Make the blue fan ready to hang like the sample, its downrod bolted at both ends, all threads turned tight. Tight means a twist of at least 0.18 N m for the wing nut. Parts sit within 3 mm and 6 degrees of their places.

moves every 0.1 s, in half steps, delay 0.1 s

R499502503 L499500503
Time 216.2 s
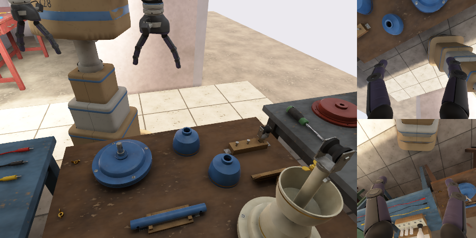C538 R372562434500600500599500483126t500426646i500574647e323471449 L482564411500600500401500517126t500575646i500426647e503468455

B500503499
B501511497
B503522494
B504533491
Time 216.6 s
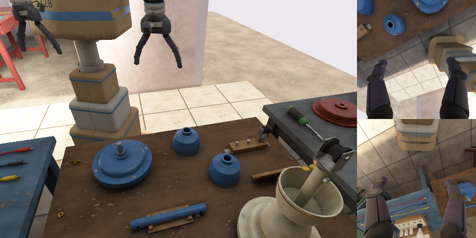C538 R375562433500600500598500482126t500426646i500574647e325471449 L484564410500600500402500518126t500575646i500426647e504468454

R501502502 L501504502 B505543489
L502502506 B506551486
B507555485
B507561484
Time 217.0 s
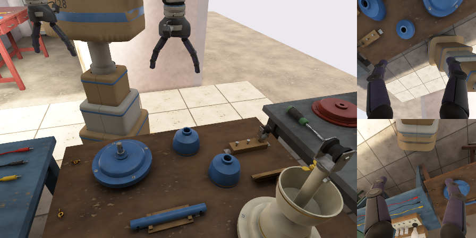C538 R389562429500600500598500479126t500426646i500574647e340471446 L497564402500600500402500521126t500575646i500426647e520468445

B507562484
B508563483
B508561483
B507558484
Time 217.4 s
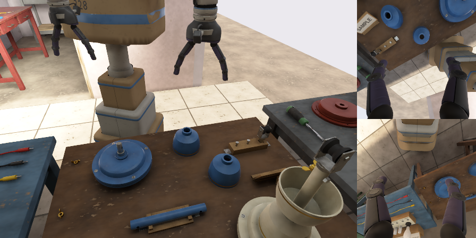C538 R412562419500600500597500474126t500426646i500574647e363471440 L519564386500600500404500526126t500575646i500426647e542468430

B506552486
B505544488
B504534491
B503524494
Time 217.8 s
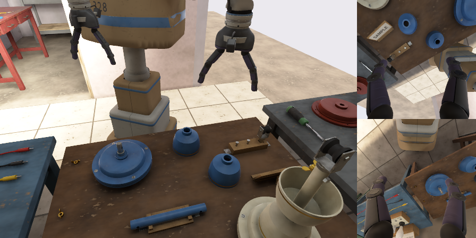C538 R430562412500600500595500470126t500426646i500574647e382471434 L536564375500600500405500530126t500575646i500426647e560468417

B501512497
hold
hold
hold
